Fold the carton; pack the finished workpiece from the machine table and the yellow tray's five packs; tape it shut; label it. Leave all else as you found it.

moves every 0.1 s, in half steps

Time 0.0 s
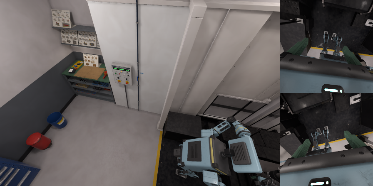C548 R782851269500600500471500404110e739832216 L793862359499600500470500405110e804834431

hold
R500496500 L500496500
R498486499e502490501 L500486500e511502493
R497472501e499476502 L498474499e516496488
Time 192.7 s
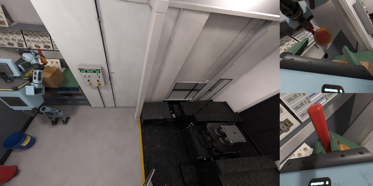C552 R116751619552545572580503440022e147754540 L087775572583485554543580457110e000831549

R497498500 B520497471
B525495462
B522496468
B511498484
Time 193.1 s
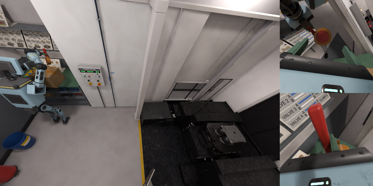C552 R133752626559546566574502433022e154754542 L098776582587485546538579453110e000831566

hold
hold
hold
hold
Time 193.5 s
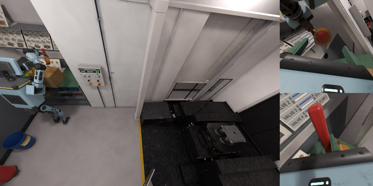C552 R131750623559545567574503433022e154754541 L097775579587484546539580454110e000831567

hold
hold
hold
hold
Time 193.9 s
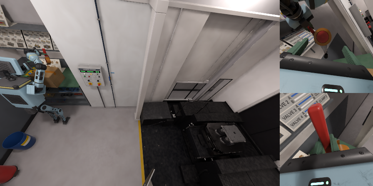C552 R131750624559545567574503433022e154754542 L097775579587485546539580453110e000831567

hold
R516504502502506514500 L462500519513496499500
R533506499505512528500 L424500534527492497500
R537504497506516533500 L407502537531492498500
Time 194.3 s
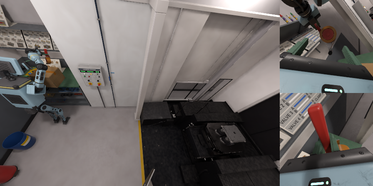C552 R135751624557550565570512430022e157755542 L089775583586479547541583462110e000833563

R535506496506516533500 L408500535531492498500
R537512497506516533500 L409502538533490499500
R537516500506516533500 L414504537533490499500
R534522500506518533500 L418506535533492499500
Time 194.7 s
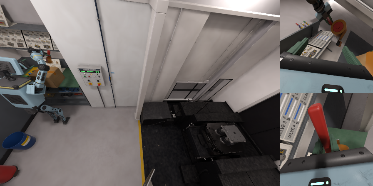C552 R144755624549562561553534422022e163757542 L067776592582465546544589489110e000835550

R532526500506518533500e530506492 L421508535533492499500
R529534501504520532500e530508492 L424510531533490502500
R527536500504520532500e531514498 L429512528533490502500
R528548503502520531500 L436516528532490503500
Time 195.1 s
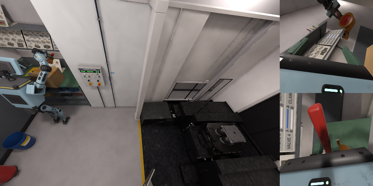C552 R150763624542571556531547418022e169760541 L051778599579455542543589515110e000837538

R528548503503522530500 L441518527534488504500
R526552501503524530500 L445518522533488506500
R523558502502524531500 L448524522531490508500
R522562503502524531500 L452524520531490508500
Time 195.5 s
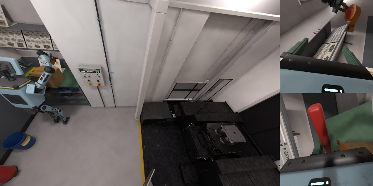C552 R156775625535578551505553415022e177767542 L039782604578449536537584540110e000840532

R520566502502524531500 L454528519531490508500
R520570502502526528500 L457532519533490509500
R520572502502526528500 L461532517532490510500
R518576503500526527500 L467536516531490512500
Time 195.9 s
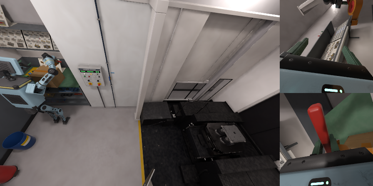C552 R160791625528584546478553418022e184775542 L030789608579446530527574562110e000844530

R519580501500528527500 L471540513530490514500
R516582502500528527500 L475544511530490514500
R516582502500528527500 L476546510530492514500
R514586500499530526500 L479550509530492517500
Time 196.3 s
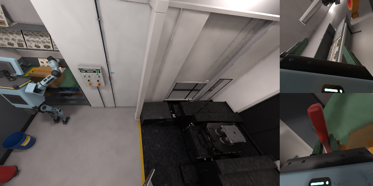C552 R164810626521589541451546426022e191785542 L024799611582449524515560579110e000847529

R513590499499530526500 L484554508529492518500
R512592501497528525500 L487558508528494520500
R513592499498530523500 L489560505528496520500
R511592498498530523500 L493564503528496520500
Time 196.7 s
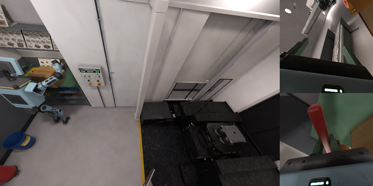C552 R167828626515592535431535437022e195795542 L022810612588455518504545589110e000849530

R512594497498530523500 L496570502527498521500e505502506
R512596497497532522500 L497574500527500524500
R511596495495532521500 L500578497526502526500
R508594496496532519500 L503584495524504525500
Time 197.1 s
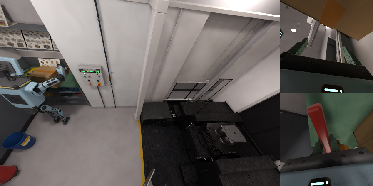C552 R169852625508596527412519458022e198805541 L022829612595470510497523597110e000850531

R509594494496532519500 L505588493521504525500
R510594493496532519500 L504590491521506525500
R510592493496530519500 L505592489520510527500
R509594494497528515500 L505586489517512524500
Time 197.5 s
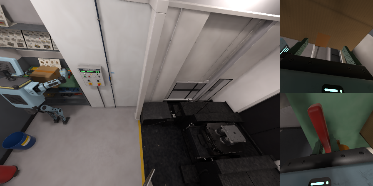C552 R172873623501598522402506480022e199815540 L023848611599487501499507600110e000852533

R506594495496524512500 L504572491515510520500
R503596495499518509500 L503552492510506514500
R502594497501510506500 L502532494506504509500
R501584498 L501516496
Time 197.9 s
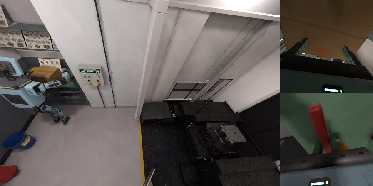C552 R173892622499598519400500491022e198824540 L024858609600496497503501600110e000854534

R500574500e490526503
R499558502
R500544500
R497522500
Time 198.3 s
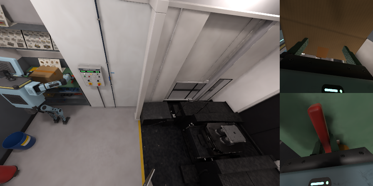C552 R172906623498598521400500491022e195830541 L024858609600496497503500600110e000854535

R501510496499502502500
hold
hold
hold
hold
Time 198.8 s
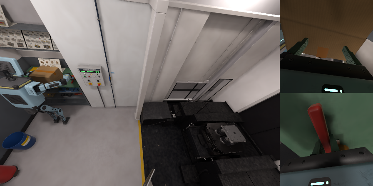C552 R172906623498598522400500491022e195830541 L023859609600496497503501600110e000854535

L502498504
hold
hold
hold
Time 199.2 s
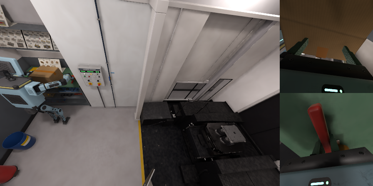C552 R172906623498598522400500491022e195830541 L024858610600496497503501600110e000854535

R500506497497500500538
hold
hold
hold
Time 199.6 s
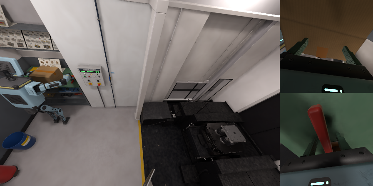C552 R172907622498598521400500491060e195830541 L024858610600496497503501600110e000854535

R500498500
hold
R501486498
R501464496
R502444494
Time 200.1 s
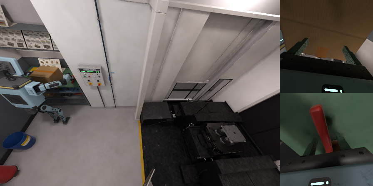C552 R173904622498598520400500491060e196829540 L024858610600496497503501600110e000854535

R501432491
R501422491
R499412492
R500430493
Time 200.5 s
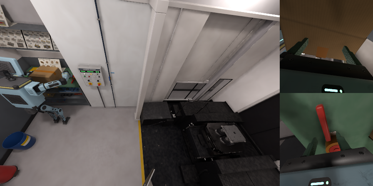C552 R173887620498598521400500491060e200822538 L024858610600496497503500600110e000854535

R501466496
R500494500
hold
hold
